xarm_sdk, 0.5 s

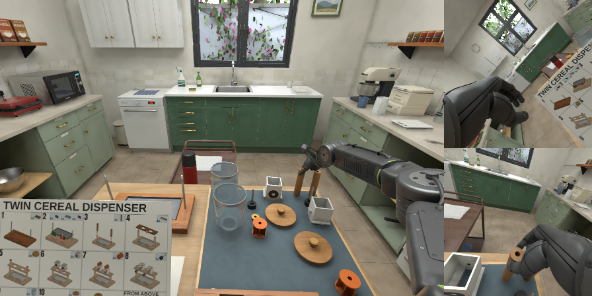R 588 -645 140, 35 24 -91, 57 -82 0, 11, tips 13 21 104, 13 53 105, 5 37 54, -8 34 48, -18 33 44. L 573 329 383, 36 -11 -93, -79 50 -36, 16, tips 13 -25 105, 20 -53 105, 5 -54 106, -8 -34 55, -18 -33 50. Base. Head -28 27. Camera 135 -44 598, 79 -41 -46, -47 -88 0
right.set_servo_cartesian([588.3, -644.6, 139.9, 180.0, -25.0, 34.5])
right.set_gripper_position(117)
right.move_thumb(12.6, 21.3, 104.3)
right.move_index(12.7, 53.0, 105.3)
right.move_middle(5.1, 37.0, 54.1)
right.move_ring(-8.1, 34.3, 48.5)
right.move_little(-17.9, 33.4, 44.2)
left.set_servo_cartesian([572.5, 328.8, 382.6, -158.7, 5.2, -120.1])
left.set_gripper_position(171)
left.move_thumb(12.9, -24.7, 104.6)
left.move_index(19.7, -53.2, 105.3)
left.move_middle(5.3, -53.8, 105.6)
left.move_ring(-7.9, -34.0, 55.3)
left.move_little(-17.7, -33.0, 50.1)
base.move(0.0, 0.0, 0.0)
head.move(-27.8, 27.3)

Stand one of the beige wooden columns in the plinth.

right.set_servo_cartesian([600.7, -603.5, 239.3, 180.0, -24.9, 34.9])
right.set_gripper_position(0)
right.move_thumb(14.8, 41.1, 98.3)
right.move_index(16.2, 34.0, 98.3)
right.move_middle(5.1, 38.0, 52.4)
right.move_ring(-8.1, 35.5, 47.2)
right.move_little(-17.9, 34.2, 42.9)
left.set_servo_cartesian([572.1, 329.1, 382.7, -158.7, 5.2, -120.1])
left.set_gripper_position(176)
left.move_thumb(12.9, -24.5, 104.6)
left.move_index(20.2, -52.9, 105.3)
left.move_middle(5.2, -53.5, 105.5)
left.move_ring(-7.9, -34.0, 55.4)
left.move_little(-17.5, -33.1, 50.2)
base.move(0.0, 0.1, 0.0)
